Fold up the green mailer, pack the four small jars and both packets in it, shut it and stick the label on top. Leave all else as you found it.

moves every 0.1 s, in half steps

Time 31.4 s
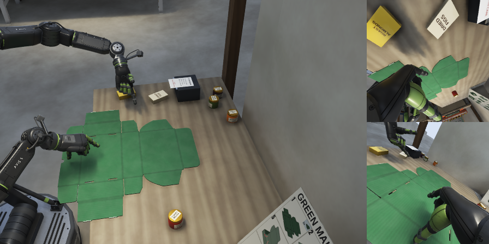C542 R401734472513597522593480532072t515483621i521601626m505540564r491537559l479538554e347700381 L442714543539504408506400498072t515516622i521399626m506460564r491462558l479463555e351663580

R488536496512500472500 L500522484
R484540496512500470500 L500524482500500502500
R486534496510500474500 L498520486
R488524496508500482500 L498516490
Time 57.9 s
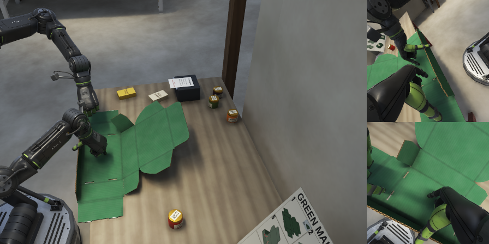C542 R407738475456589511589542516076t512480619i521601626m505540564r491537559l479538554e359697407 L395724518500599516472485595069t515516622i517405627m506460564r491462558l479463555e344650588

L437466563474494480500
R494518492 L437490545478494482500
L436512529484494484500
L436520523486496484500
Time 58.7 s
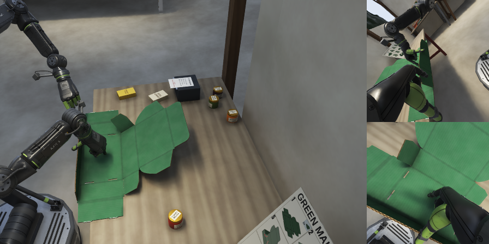C542 R407738475456589511589542516077t512480619i521603625m505540564r491537559l479538554e359697407 L376731530520598490466516593069t515516622i517405627m506460564r491462558l479463555e315646598

L562518515496502508500
L566502509496502512500e554518487
L562502495494502516500
L560502483494502516500
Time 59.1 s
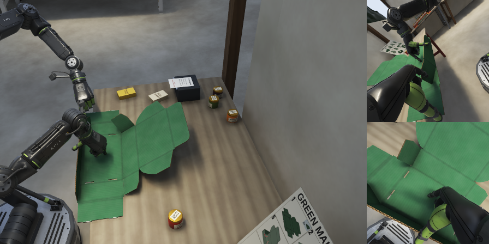C542 R407738475456589511589542516076t513480619i521602625m505540564r491537559l479538554e359697407 L389735532510599486466517593068t515516622i518407627m506460564r491462558l479463555e327650595

Ri500505499 L554502469494502516500
Ri501506498 L547502453494504518500
L537500443494504518500
Ri502508497 L521500438494504518500
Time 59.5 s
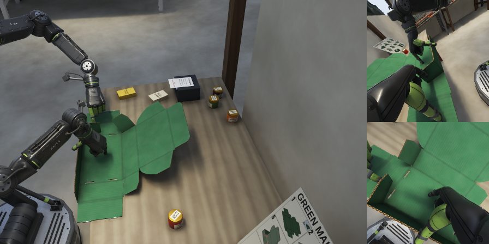C542 R407738475457589511590542516077t513480619i521604625m505540564r491537559l479538554e359697407 L399735523496598481466517593068t515516622i517407627m506460564r491462558l479463555e341656589

Ri502509497 L503500438494504520500e548508471
Ri502508497 L489498442494502518500
L481496454494502516500
L477496466494502512500
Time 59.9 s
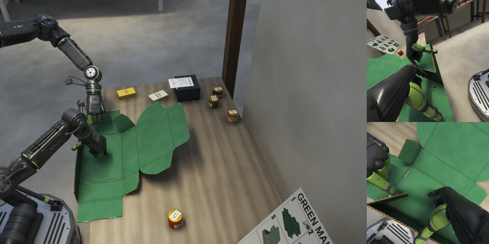C542 R407738475456589511590542516077t513480619i521605624m505540564r491537559l479538554e359697407 L397735511483596477466516593068t515516622i517407627m506460564r491462558l479463555e349657584

L480498478496502510500
hold
L502500504500500498500
L520500526504498488500
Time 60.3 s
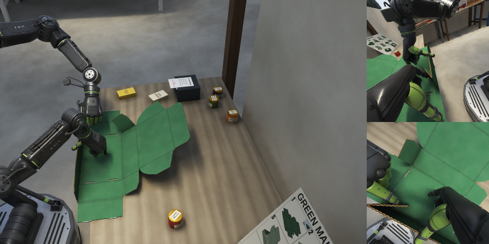C542 R407738475457589511590542516077t513480619i521605624m505540564r491537559l479538554e359697407 L395735508479595476466516593068t515516622i517406627m506460564r491462558l479463555e349658583

L529492542508496484500
L515468538508494496500
L498444524508492506500e482456520
L490434520508490510500e480452520
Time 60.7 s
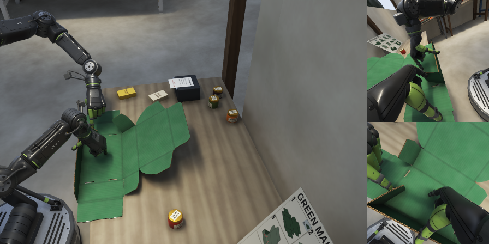C542 R407738475457589510590542516077t513480619i521605624m505540564r491537559l479538554e359697407 L398729516484597480462513592069t515516622i517406627m506460564r491462558l479463555e345653587

L492440526508486514500e478458518
L497462544504478518500
L499482562500472520500
L501490570500468520500
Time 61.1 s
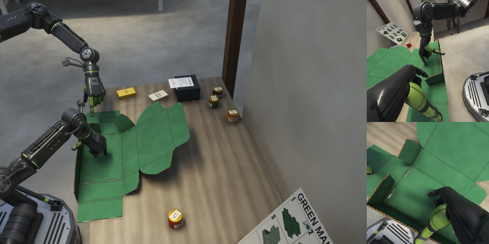C542 R407738475456589511590542516077t513480619i521605624m505540564r491537559l479538554e359697407 L397720524477595481450505586069t515516622i517406627m506460564r491462558l479463555e339647591

L501492570500468520500
L503490568500468520500
L503490568502468520500
L501490570502470520500
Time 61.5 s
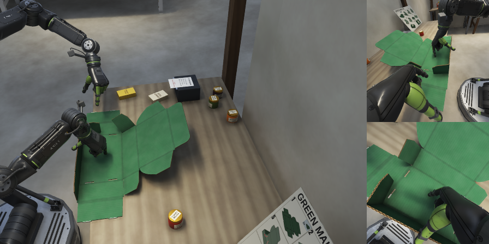C542 R406738475457589510590542516077t513480619i521605624m505540564r491537559l479538554e359697407 L396718539468591474430496571069t515516622i517406627m506460564r491462558l479463555e332645594

L501490568500470520500
L501490562500472518500
L501492552500476514500
L503496534500484510500
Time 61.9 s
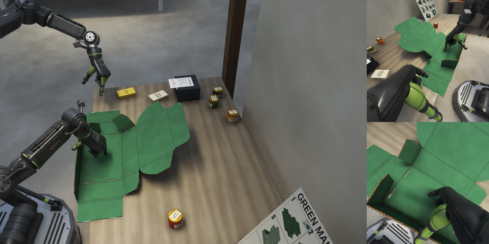C542 R406738475457589510590542516077t513480619i521605624m505540564r491537559l479538554e359697407 L396716555462586466416484553069t515516622i517406627m506460564r491462558l479463555e327644595

L502498516502492506500
L502498504
hold
L500500498
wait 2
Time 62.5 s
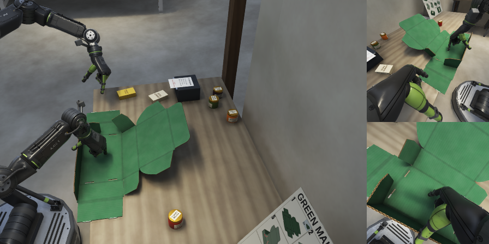C542 R406738475457589510590542516077t513480619i521605624m505540564r491537559l479538554e359697407 L396716557461585465415482549069t515516622i517406627m506460564r491462558l479463555e327644596

hold
L504500498
hold
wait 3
L502500498
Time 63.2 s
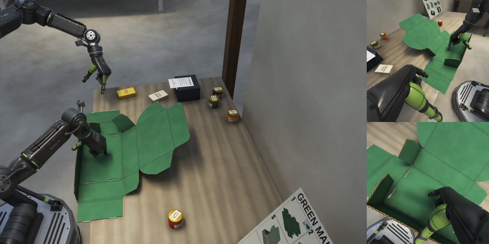C542 R406738475457589510590542516077t513480619i521605624m505540564r491537559l479538554e359697407 L396716557461585465415482550069t515516622i517406627m506460564r491462558l479463555e327644595

Le498512498
hold
Le494516500
hold
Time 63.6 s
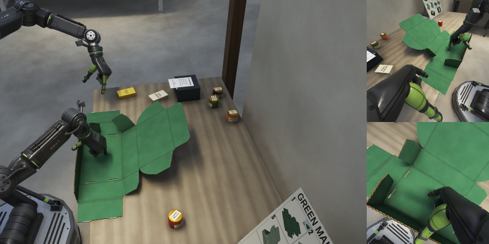C542 R406738475457589511590542516077t513480619i521605624m505540564r491537559l479538554e359697407 L397716557461585465415482550069t515516622i517406627m506460564r491462558l479463555e326646595

Le490518500
Le490520500
Le494522498
hold
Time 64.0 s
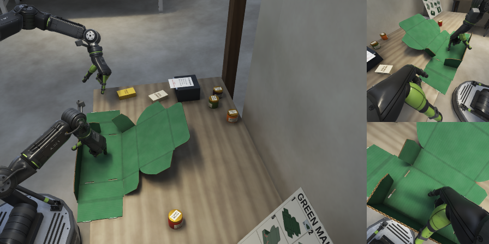C542 R406738475456589510589542516077t513480619i521606624m505540564r491537559l479538554e359697407 L397716557461585465415482550069t515516622i517406627m506460564r491462558l479463555e325651595

L500500498e494518498
L500500498498500500500e494526498
Le492524498
Le496524496
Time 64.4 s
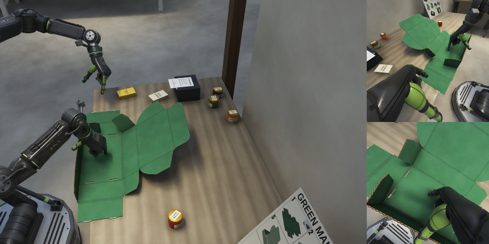C542 R406738475457589511590542516078t513480619i522606624m505540564r491537559l479538554e359697407 L396716557461585465415482550069t515516622i517406627m506460564r491462558l479463555e324655595

Le498528494
Le496528494
Le496534492
Le496538490
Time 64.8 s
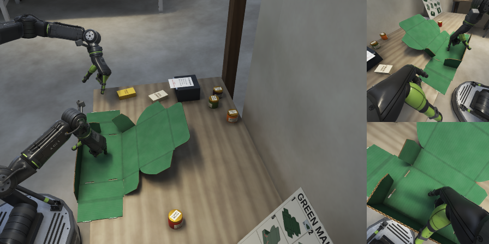C542 R406738475456589511589542516078t513480619i522606624m505540564r491537559l479538554e359697407 L397716557461585465415482550069t515516622i517406627m506460564r491462558l479463555e322661594

Le496540488
Le498540486
Le498544484
Le500548480
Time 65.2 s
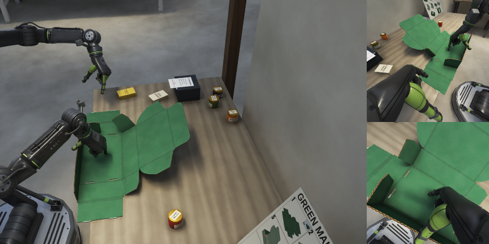C542 R407738475456589511590542516078t513480619i521606624m505540564r491537559l479538554e359697407 L397716557462585465415482550069t515516622i517406627m506460564r491462558l479463555e322670591

L500502498500496500500e496548478
L502510500496484494500e476532488
L502520500492474490500e456520497
L500524500490468488500
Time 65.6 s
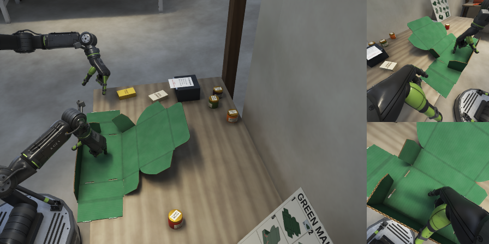C542 R407738475456589511589542516078t513480619i522606624m505540564r491537559l479538554e359697407 L397719557472585456408489538069t515516622i517406627m506460564r491462558l479463555e317678588

L502524498490468486500
L502524498490468486500
L502524498490468486500
L502524500490468486500
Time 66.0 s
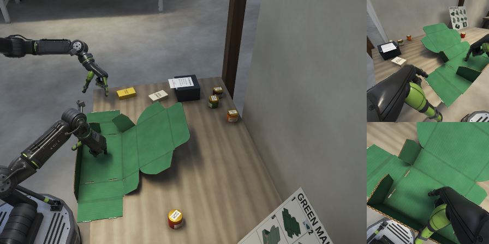C542 R406738475456589511589542516078t513480619i522606624m505540564r491537559l479538554e359697407 L398724556493583445401501515069t515516622i517406627m506460564r491462558l479463555e305683586

L502524500490466486500
L500526498490466486500
L500526496490468486500
L502526496490468488500
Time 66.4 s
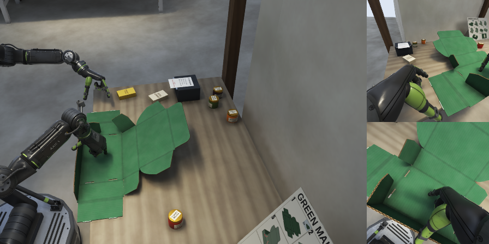C542 R406738475456589511589542516078t513480619i522607624m505540564r491537559l479538554e359697407 L399729556516578440401512489069t515516622i517406627m506460564r491462558l479463555e294690579

L502526496490468488500
L502526496490468486500
L502528496490470486500
L500536498496478486500
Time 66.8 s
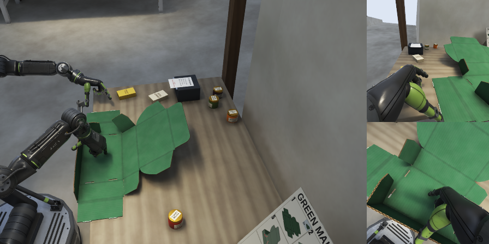C542 R406738475456589511589542516078t513480619i522607624m505540564r491537559l479538554e359697407 L400735556538571440408520466069t515516622i517406627m506460564r491462558l479463555e286698569

L500542498500486484500
L500544498502492484500
L498542498502490486500
L500526488502482492500
